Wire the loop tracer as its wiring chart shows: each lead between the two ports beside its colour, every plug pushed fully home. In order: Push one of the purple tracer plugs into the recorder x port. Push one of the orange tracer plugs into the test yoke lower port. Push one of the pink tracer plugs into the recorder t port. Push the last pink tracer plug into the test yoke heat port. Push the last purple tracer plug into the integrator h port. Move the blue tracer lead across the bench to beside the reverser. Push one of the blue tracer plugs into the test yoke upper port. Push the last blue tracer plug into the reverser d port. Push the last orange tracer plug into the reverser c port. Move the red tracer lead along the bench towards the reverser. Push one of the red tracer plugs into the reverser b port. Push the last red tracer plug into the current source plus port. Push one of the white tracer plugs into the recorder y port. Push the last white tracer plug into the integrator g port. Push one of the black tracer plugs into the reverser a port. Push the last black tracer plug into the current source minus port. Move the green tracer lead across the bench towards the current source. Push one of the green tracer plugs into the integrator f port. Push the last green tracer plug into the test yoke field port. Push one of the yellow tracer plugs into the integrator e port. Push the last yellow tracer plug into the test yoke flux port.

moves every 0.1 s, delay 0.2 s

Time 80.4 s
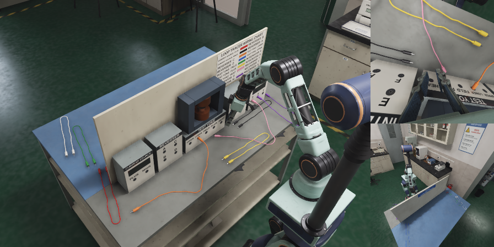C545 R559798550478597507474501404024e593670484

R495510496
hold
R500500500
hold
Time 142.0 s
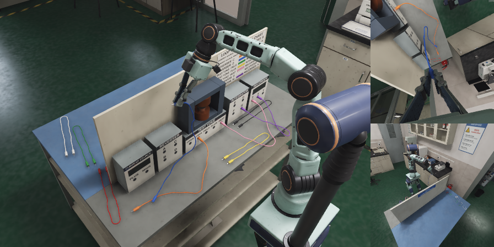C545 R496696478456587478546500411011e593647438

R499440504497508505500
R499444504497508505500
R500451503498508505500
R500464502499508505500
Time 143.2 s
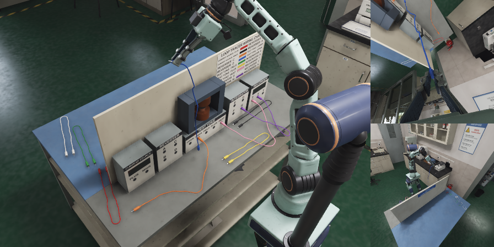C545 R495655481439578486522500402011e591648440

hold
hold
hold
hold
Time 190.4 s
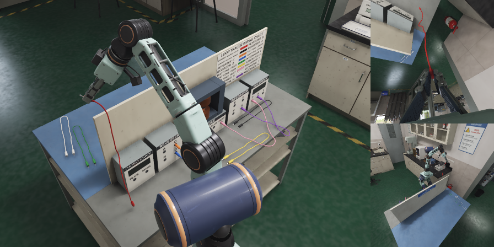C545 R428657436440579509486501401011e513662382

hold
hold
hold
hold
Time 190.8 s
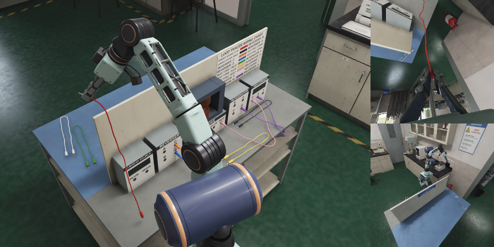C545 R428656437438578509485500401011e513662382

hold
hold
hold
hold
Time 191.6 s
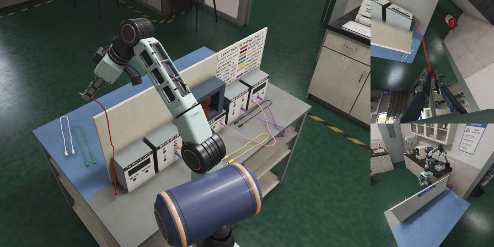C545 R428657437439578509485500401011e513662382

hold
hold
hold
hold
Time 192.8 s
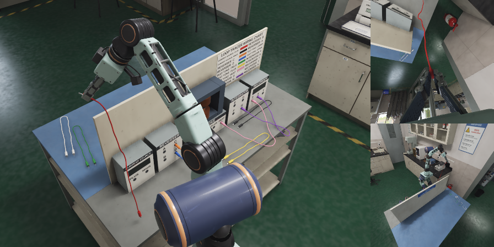C545 R428657437439578509485500401011e513662382

hold
R503505500499504497500
R506511499499508493500
R510517498498512490500
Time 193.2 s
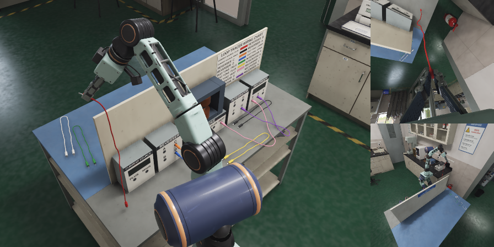C545 R428657437439579510485500401011e513662382

R513522497497515487500
R516526497495517486500
R518530497494518485500
R522534498492517485500
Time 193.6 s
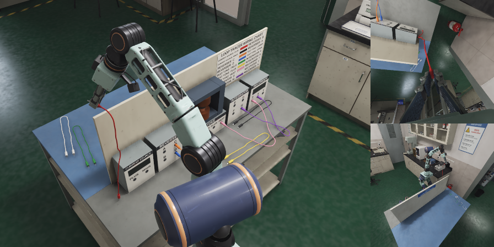C545 R433665436455588517466500406011e513661379

R524535498491515486500
R526538499491514486500
R528540499491513486500
R530542500490512487500
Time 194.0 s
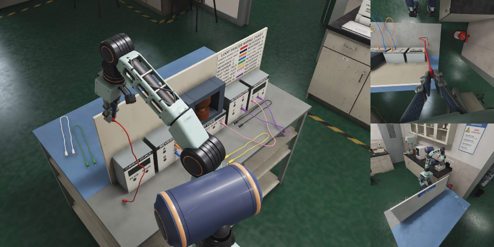C545 R442680435479597514444500417011e513661378

R533543503489510487500
R534544506489508488500
R533544508489507489500
R533545511490506490500
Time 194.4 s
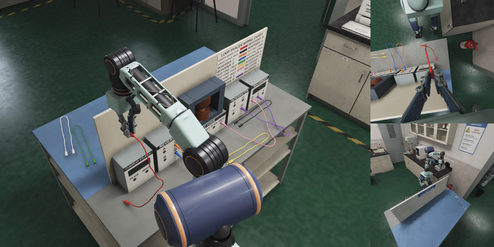C545 R456698436499600501431500428011e514661377

R533545514491505492500
R532545516493504494500
R531546517495503495500
R529547520498503497500
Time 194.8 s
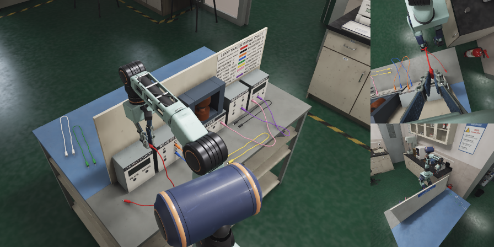C545 R470718441511598486425499434011e515661380

R526546521500503499500
R523547521503502501500
R520549522506501504500
R516550522509499506500
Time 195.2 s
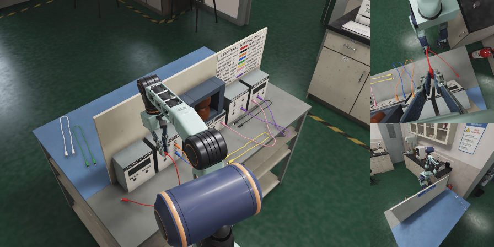C545 R482739449514597482422500438011e515662385

R513549522511498508500
R509550521513498510500
R506549521513498511500
R504550522513498510500e507502508
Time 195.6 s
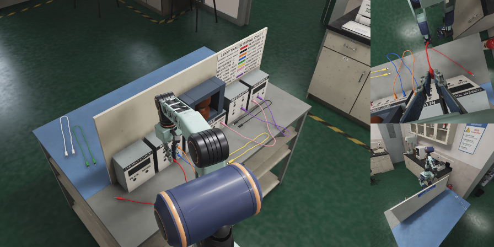C545 R489761459505600494423500437011e517662386

R501550524512498509500
R499548524510498507500
R496546525507499506500
R493539525505499504500
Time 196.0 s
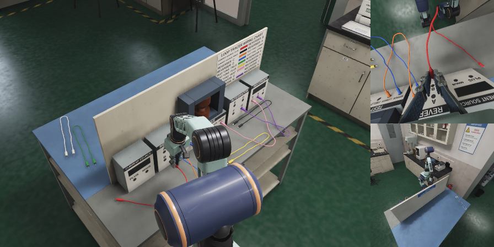C545 R491783468491599510425500434011e519663390

R490529523
R488520519
R488513516
R493505508
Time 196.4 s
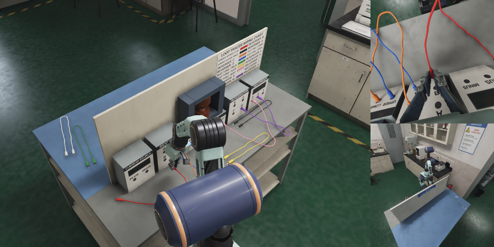C545 R488799478486598515426500433011e517669405

hold
hold
hold
hold
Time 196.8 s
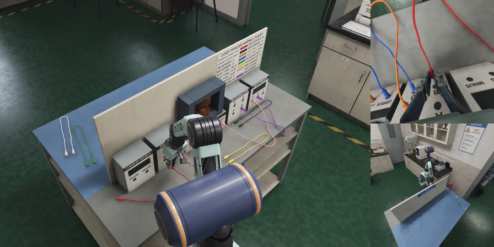C545 R486801481486598516426500433011e515672410

hold
hold
hold
R498500503
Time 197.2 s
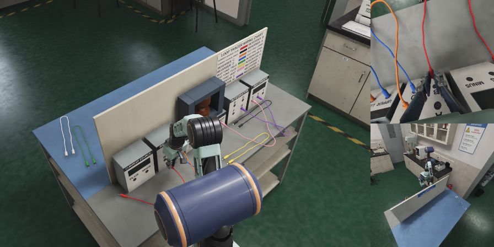C545 R485801481486598516426500433011e516672410

R497500506
R495500508
R494500508
R494500508
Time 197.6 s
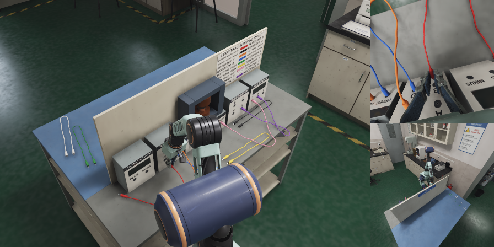C545 R485801483486598516426500433011e515673411

R494500507
R493499508
R493500508
R492500508
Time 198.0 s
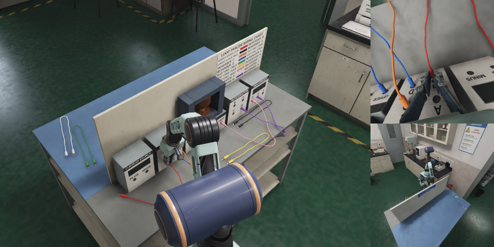C545 R482801486486598516426500433011e514674413

R492500508
R491500510
R490500510
R492500508
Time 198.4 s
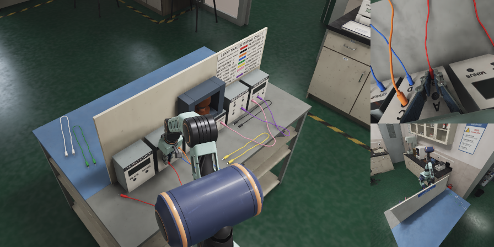C545 R480801488487598515426500433011e512676415

R493500508503500502500
R496500504
R499500501
R500500499
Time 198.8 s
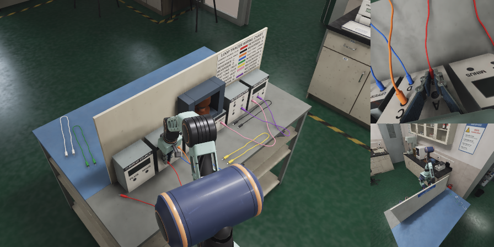C545 R480801488487598514425500433011e512676416

R501500498
R501500498
hold
hold
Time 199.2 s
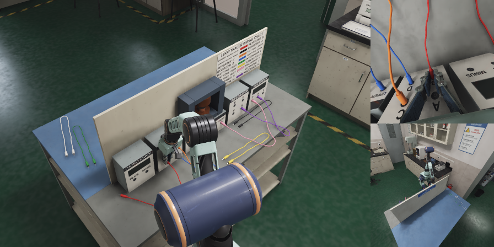C545 R480801488486598517425501433011e513675414

R501500498499500500514
R501500498499500500513
R501500498500500500500
hold
R501494498500500500492
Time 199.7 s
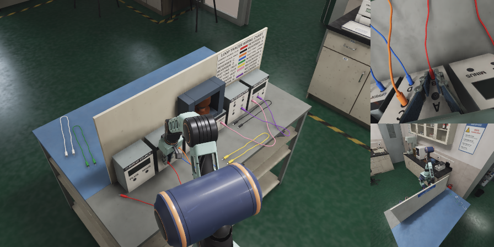C545 R480801488486598516425500433020e513675414

R503483496
R499478486500497500500
R492483472499493499500
R482493462498490497500
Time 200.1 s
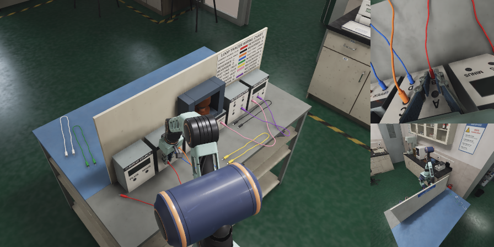C545 R481798487486598516425500433016e514673412

R471501459497488497500
R464506458497486497500
R462508458497485496500
R463508460497486496500
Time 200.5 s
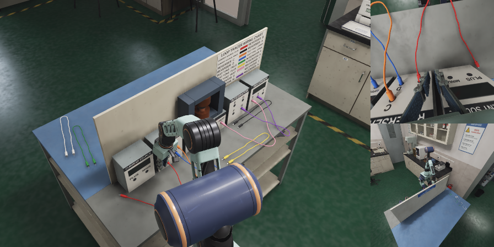C545 R474794472487598512435501424016e512669403

R463508460497486497500
R467508464497487497500
R471508469498489497500
R478510477499492498500
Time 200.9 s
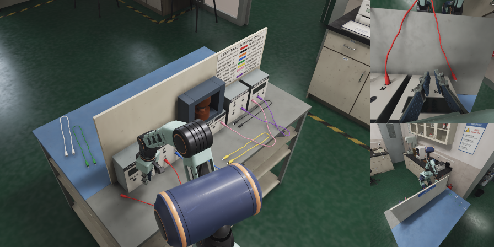C545 R457797454490599506453501412016e506669400

R487514486499495499500
R494514493
hold
hold
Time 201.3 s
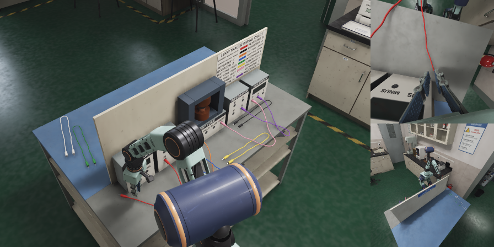C545 R448802444494600503465501406016e500671401

hold
hold
R499505501500499500500
R499511502
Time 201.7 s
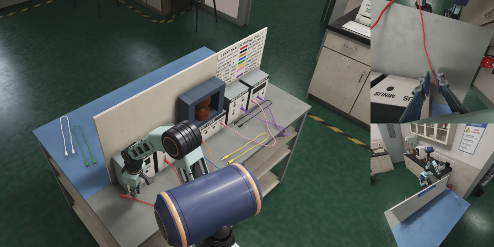C545 R447804443493600503465500406016e499671401

R500516503500499500500
R500517502
R500517501
R500515500
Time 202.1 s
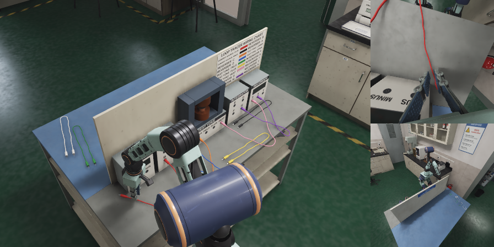C545 R447808444493600502466500406016e497673404

R500512500
R500508500
R500504500
hold
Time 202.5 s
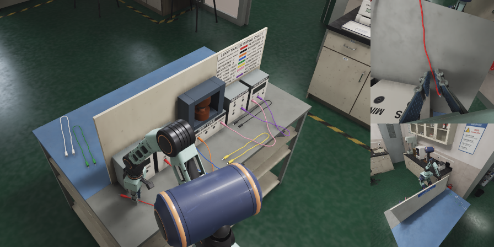C545 R447814444493600502467500406016e494676408

hold
R500501500
R500503500
R500504500
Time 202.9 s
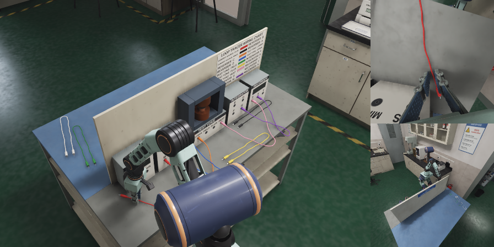C545 R447815444493600503467500406016e494677408

R500505500
R500505500
R500500500
hold
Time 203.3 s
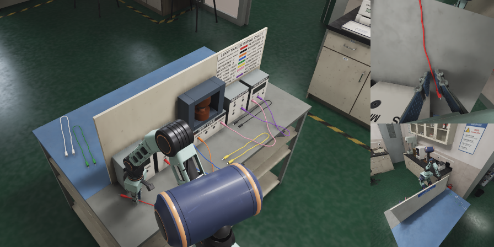C545 R447816444493600503467500406016e493677409

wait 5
R500501500
hold
hold
R500501500500500500492
R500501500500500500492
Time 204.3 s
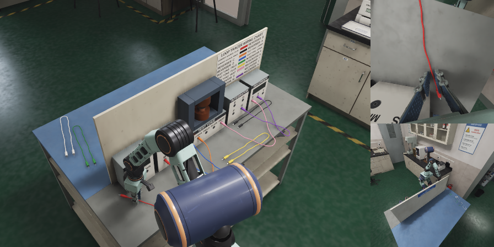C545 R447816444493600503467500406016e493677409

R500501500500500500492
R500500500500500500493
hold
hold
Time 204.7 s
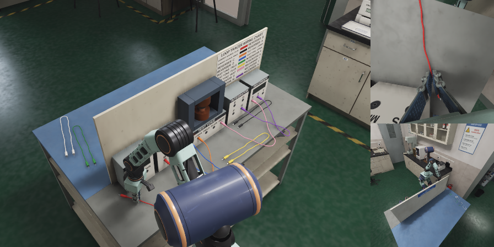C545 R447817444493600503467500406005e493677409

hold
hold
hold
hold
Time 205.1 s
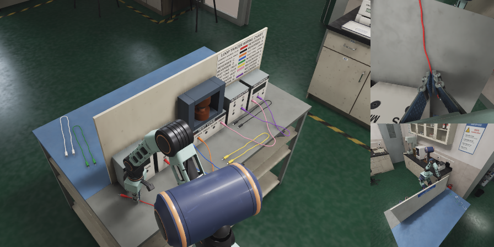C545 R447817444493600503467500406002e493677409

R501496496
R503493491500501500500
R506493484500503500500
R508496478500504500500
R508497475500504500500
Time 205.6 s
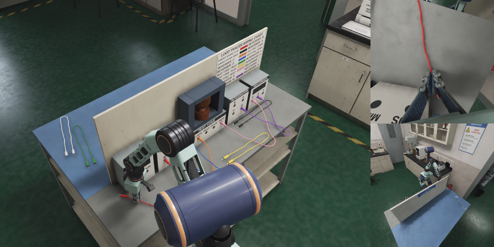C545 R448815443493600503466500406002e494676407

R508498473499504499500
R508500475499504499500
R507502480499504500500
R505505486
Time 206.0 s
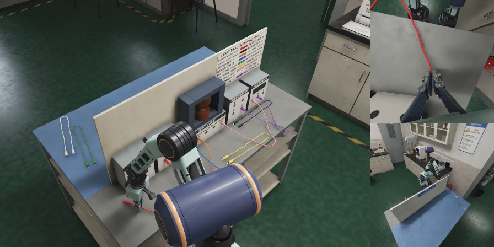C545 R451814432493600503460500408002e496672400

R503506491500501500500
R501505496500501500500
hold
hold
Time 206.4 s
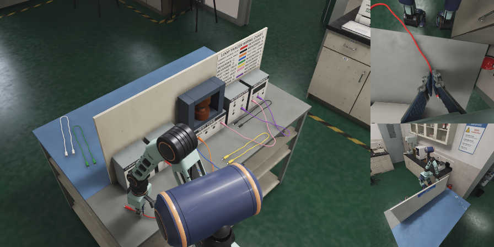C545 R453815426493600503457500410002e495671397

hold
hold
R500500499500500500522
hold
